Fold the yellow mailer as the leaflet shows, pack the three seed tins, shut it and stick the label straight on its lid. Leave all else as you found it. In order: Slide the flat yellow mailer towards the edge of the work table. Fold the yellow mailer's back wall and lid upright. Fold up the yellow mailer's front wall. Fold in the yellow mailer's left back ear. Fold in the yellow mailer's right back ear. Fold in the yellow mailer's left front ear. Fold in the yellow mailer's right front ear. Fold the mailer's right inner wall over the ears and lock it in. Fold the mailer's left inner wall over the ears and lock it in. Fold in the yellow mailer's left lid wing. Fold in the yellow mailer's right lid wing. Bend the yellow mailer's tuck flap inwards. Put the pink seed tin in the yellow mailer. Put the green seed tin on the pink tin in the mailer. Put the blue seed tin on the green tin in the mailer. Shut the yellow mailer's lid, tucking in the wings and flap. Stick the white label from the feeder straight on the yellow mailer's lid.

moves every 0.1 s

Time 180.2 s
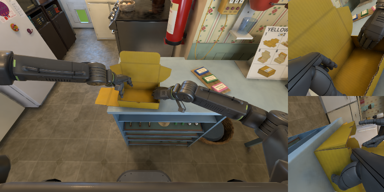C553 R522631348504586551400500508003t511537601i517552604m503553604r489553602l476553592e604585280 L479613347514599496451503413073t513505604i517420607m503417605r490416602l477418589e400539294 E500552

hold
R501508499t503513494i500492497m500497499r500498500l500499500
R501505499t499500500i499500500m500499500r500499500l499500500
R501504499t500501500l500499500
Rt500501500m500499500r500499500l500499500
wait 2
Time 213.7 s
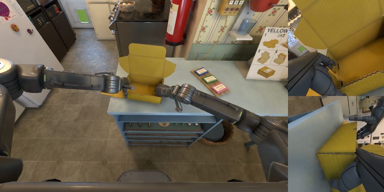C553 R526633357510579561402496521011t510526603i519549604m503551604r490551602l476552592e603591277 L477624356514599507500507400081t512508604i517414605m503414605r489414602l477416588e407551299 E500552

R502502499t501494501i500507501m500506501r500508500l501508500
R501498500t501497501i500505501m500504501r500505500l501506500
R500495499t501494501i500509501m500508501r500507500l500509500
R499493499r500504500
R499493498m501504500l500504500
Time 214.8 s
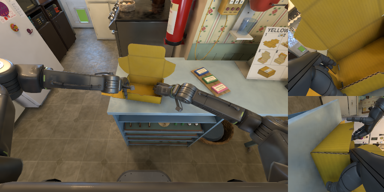C553 R525630356510576564402496521029t513518604i517560605m504561605r490561602l477563592e603590276 L477624355513599507500507400081t512508604i517414605m503414605r489414602l477416588e406551298 E500552

R502501497t500507500i500493500m500493500r500492500l500493500 L500479498
Rt500511500i500489500m500489500r500489500l500489500 L497466497e499480498
Rt500504500i500499500m500499500r500496500l500494500 L491458495500501500500t500502499i500498499m500498500r500497500l499497498
R501501498t501517494i500492497m500496498r500496500l500495500 L480465490501508502500t500507497i500493497m500492498r500492498l499491494
R501501496t500502500i500496500m500496500 L470476485501516503500t500512494i500487493m500487494r500489495l499487491
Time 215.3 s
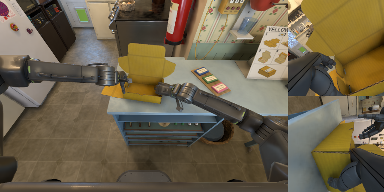C553 R526629356510576564402496520010t513529603i517552604m504553605r489551602l477553592e603590276 L475611355513599507499508400081t512510603i517412604m503411605r489410602l477415587e402543295 E500552

R500501490500498500500t500498501i500498501m500496501r500499500 L462488482502522504500t501516491i500484490m500487492r500487493l499484488
R498501482500496500500t500499500i500501500m500501500r500498499 L458494480502525504500t498516489i500484489m500484489r500484488l498485486
R498501476500495500500t502519492i500493496m500499498r500496499l501498499 L457497479503526504500t500512490i500488491m500488491e469495466
R498501472500494500500t504531484i499485493m500494496r501495498l501497499 L458497479503526504500m500492494r500492493e471498465
R498501472500494500500t505533480i499482491m500491495r501494498 L458497479503526505500r500496497l499498497e474504466
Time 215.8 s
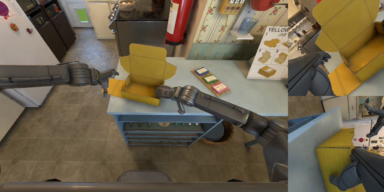C553 R526629351507576564401496516004t513533602i517550604m504550604r489549602l477550591e606589274 L459608348510599507468510406081t512531590i517391590m503391592r489391589l475396571e387541280 E500552

R498501471500494500500t504532480i499479490m500490495r501493497 L458498479502526505500e476510466
R498501472500494500500m501490496 L458497479502526505500e479514467
R498501472500494500500m501490496 L458499480503526504500e483516470
R498501474500494500500t503530481 L462509480507524499500e485517470
R498502476500494500500t503529483i498480491m500491496r500495498 L466523480510521493500e488522474
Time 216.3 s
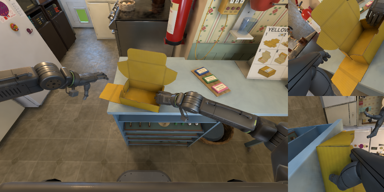C553 R525629341503576565400496508003t514534602i519550604m504549604r490548602l477549591e610588270 L443607341508599508438511423081t513531589i517390590m503390591r489389587l475396572e376546263 E500552

R498502481t502527485i498481491m500492496 L470533481513518489500e491525478
R499502485500497500500t501521490i499485494m500494497r500496499e498500503 L470539483515516487500e494531481
Rt500508497i501494498m500498499r501499500e498497505 L470541485516514487500e497533487
Rt501500500i501500500m501500500r501500500l500501500 L470541485516513487500e500532491
R501500497t500499500i501501500m500501500r500501500 L474536487515512488500e503534497
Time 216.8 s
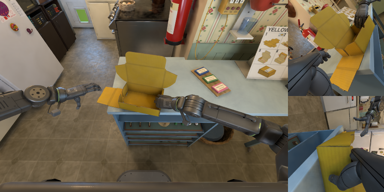C553 R524629336500576565400496504005t514532603i518551605m504550604r490548602l477548591e611587268 L432621336527594521426534442081t513531589i517390590m503390591r489389587l475396572e373557250 E500552

R501499498i501502500m500502500r500502500l500502500 L479530489513510489500e505538500
R500497498t500499500i501502500m500502500r500503499l500503500 L483526490511509490500e506541497
R500496498499499500500 L483524489510508491500e508545496
R500491499494500500500t499491500i500507500m500507500r500509500l500509500 L479529487511509490500e512553496
R501486500487500501500t499486501i499510500m500510500r500510501l500510501 L474535485512511488500e518561499
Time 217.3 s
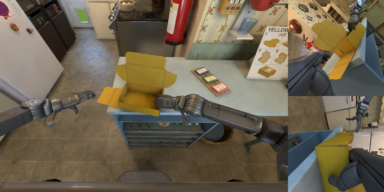C553 R524628336500577564400496504012t514529603i519555605m504553605r490553601l477554591e611586269 L425630333543585530425552459081t513531589i517390590m503390591r489389587l474396571e373569247 E500552

R501481501481500501500t499488501i499508500r500510501l500511500 L471541483514513486500e526569505
R501478502477500501500t499497501i499500500m499501500r500502500l500503500 L470544482515513485500e534573513
R500477502476500501500t499495500i500502500m499504500r500505500l499505500 L479553484512511488500e543574520
R499476502475500501500t499491500i500508500m500509500r500509500l499510500 L491561487e548568528
R498475503475501500500t500489500i500511500m500511500r500511500l500510500 L502553491
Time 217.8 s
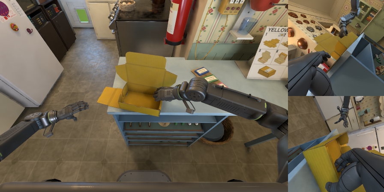C553 R524620337499592540400497506036t513515604i518564605m503564605r490565602l477567592e611578277 L415647329561571536431570481081t513531589i517390590m503390591r489389587l474396571e384593247 E500552

R497475503476502500500t500499500i500501500m500501500r500501500l501500500 L506535494
R490477503477502499500t500497500i500502500m500502500r500502500l500501500
R481480503478503499500t500493500i500507500m500507500r500507500l500506499
R465486503481505500500t500486500i500514500m500514500r500513500l499512497
R451493503484507501500t500487500i500512500m500513500r500512500l500510496
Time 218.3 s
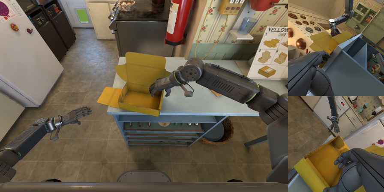C553 R519612338500599511400499509059t512504604i518576606m503576605r490576603l477577591e603573287 L416656328562570535431570482081t513531589i517390590m503390591r489389587l474396571e389600250 E500552

R454511502489506501500
R466532501493504501500l500502499
R482550499
R493561498l500499501e481527500
R499555498
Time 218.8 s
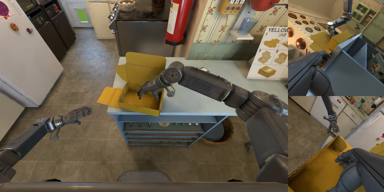C553 R506623339499600500401500515075t512495604i518583605m503583605r490583603l477583588e592580293 L417656328562570535431570482081t513531589i517390590m503390591r489389587l474396571e389600250 E500552

R501543498501501500500l500501500
R501530498
R501522499
R501515499
hold
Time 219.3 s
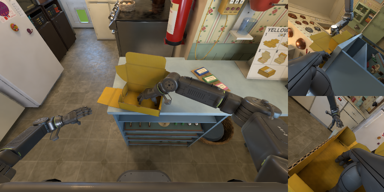C553 R506634340499600501401499515075t512494604i518583605m504583604r490583603l477583588e590584292 L416656328562570535431570482081t513531589i517390590m503390591r489389587l474396571e389600251 E500552

hold
Ri499501500m500501502
Rt500502501
R502511498m499502502
hold
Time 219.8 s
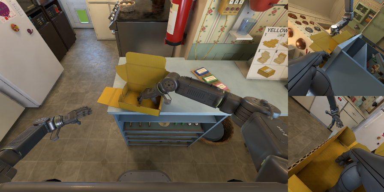C553 R506634340499600501401498515076t513494604i517583606m504582604r490583603l477583588e590584293 L416656329562570535431570482081t513531589i517390590m503390591r489389587l474396571e390600252 E500552

R503509498t500503501
R503506498m499503502
R503505497499497499500t500503500
R503505495499494499500m499503503
R502506494499491499500m499503502
R502506493499490499500
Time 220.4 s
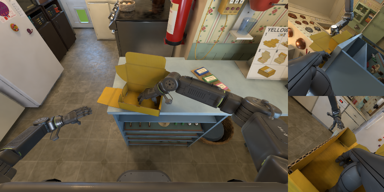C553 R506634339498600501401498511074t513496605i517584605m501584606r490583603l477583588e590584292 L416656328562570535431570482081t513531589i517390590m503390591r489389587l474396571e389600251 E500552

R502506491499489498500
R502506491499489498500
R502506491499489498500
R502506492499490498500t499500500m503499501
R503506493499491498500
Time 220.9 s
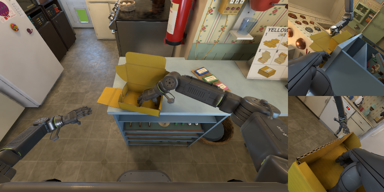C553 R506634337498600501400498498075t512497604i517584605m500587606r489583603l477583588e590584292 L416656328562570535431570482081t513531589i517390590m503390591r489389587l474396571e389600250 E500552

R503506494t500499500m504497500
R503508495m504496500
R502510496500497499500m505495500
R503510496500498499500t501499500m505495501
Rt501499500m504495501
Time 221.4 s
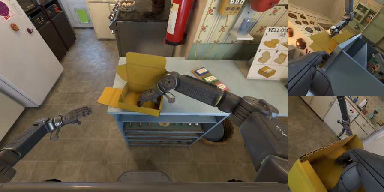C553 R507634337499600501400499493076t512496604i517584605m503586605r490583603l477583588e589584293 L417656328562570535431570482081t513531589i517390590m503390591r489389587l474396571e390600251 E500552

Rt501499500m503495501
Rm503494501
Ri501500500
Rt502499500m503494502
R504509497m502493502
R504503497
R503495497
R489491498m501492502
R470489500t502499500m501492501
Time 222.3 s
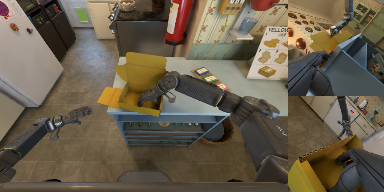C553 R506633336499600500400499492074t513495605i518584605m506580606r490583603l477583588e589584292 L417656328562570535431570482081t513531589i517390590m503390591r489389587l474396571e389600250 E500552

R453490502t499500500m499500500e454497523
R445492502m498504499e447497524
R454495498m498505499
R470497491
R487499485
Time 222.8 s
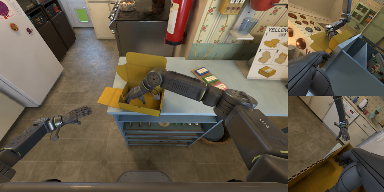C553 R489630336500600500400500492075t512495605i518584605m504583606r490583603l477583588e576583299 L417656328562570535431570482081t513531589i517390590m503390591r489389587l474396571e390599250 E500552

R498499482
R502500482
R504500482
R504501482
R504501482
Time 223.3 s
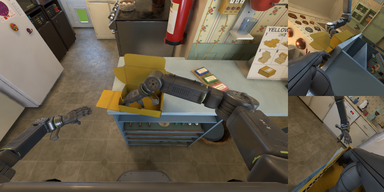C553 R489630330499600501400499492075t512495605i518584605m503583605r490583603l477583588e578583298 L417656328562570535431570482081t513531589i517390590m503390591r489389587l474396571e389599250 E500552

R504501482
R504501482
R503501485
R503501491
R514501506500505500500
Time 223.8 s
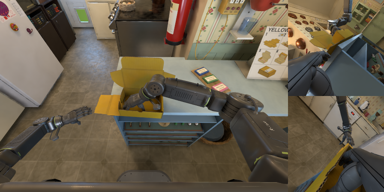C553 R490630325499600501400499492075t512495605i518584605m503583605r490583603l477583588e581584296 L417656328562570535431570482081t513531589i517390590m503390591r489389587l474396571e389599250 E500552

R528502522500512500500
R541503534500517500500
R548504540500520500500
R539507532500516500500
R525511519
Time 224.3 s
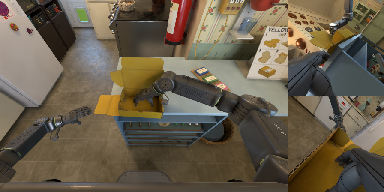C553 R502631336499600500401499511075t512495605i518584605m503583605r490583603l477583588e589583293 L416656328562570535431570482081t513531589i517390590m503390591r489389587l474396571e389599250 E500552

R511515508
R505517502
R502514499e490504503
hold
Rm499501501
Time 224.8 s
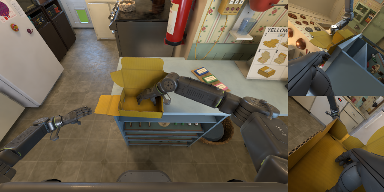C553 R505634339499600501401498515076t512495604i518584605m504583605r490583603l477583588e590584293 L416656329562570535431570482081t513531589i517390590m503390591r489389587l474396571e390600251 E500552

Rt501501500
hold
hold
L511507505500503500500
Rt501502501 L523513511500505500500e523512535
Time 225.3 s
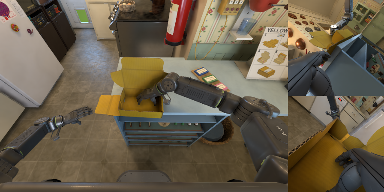C553 R505634340499600501401499515076t512494604i518584605m504583604r490583603l477583588e590584293 L418657330563570534431570483081t513531589i517390590m503390591r489389587l474396571e390600252 E500552

Rm499502502 L541512511500505500500e521514528
Ri499499500 L553505506e516514510
Rt501502500m498502502 L547492500
L533481497
Rt501502500 L518472498e496500493
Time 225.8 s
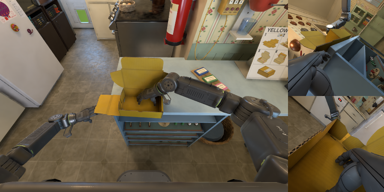C553 R505634340498600501401498515075t512495604i517583605m504583605r490583603l477583588e590584293 L433657331564570532430570485081t513531589i517390590m503390591r489389587l474396571e393603253 E500552

Rt501502500i501501500 L510468498e495497494
L507466499e496498495
L507467498e497498497
L509473498500500500500m500499500
Rt501503501m498502502 L511480498499500501500
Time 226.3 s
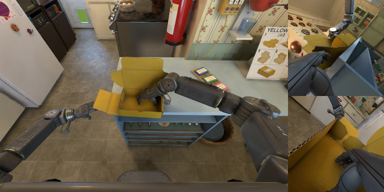C553 R505634340498600501401498515076t512495604i518584605m504583605r490583603l477583588e590584293 L436645331563571532430570485081t513531589i517390590m503390591r489389587l474396571e389600247 E500552

L509488499
L506494499
R501511499499501498500m497502501 Lm501499499
hold
Lm501498499
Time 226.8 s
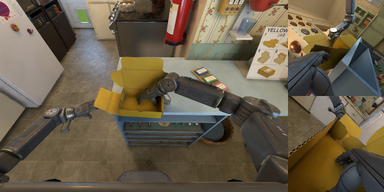C553 R505634340498600501401498515076t512495604i518584605m504583605r490583603l477583588e590584293 L437642331563571531429569485081t513531589i517390590m503390591r489389587l474396571e388599246 E500552

hold
Rt502504501
Rm497503502 Lm501498498
L501500499
L501500500
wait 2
Rt502504501 Lm500499499
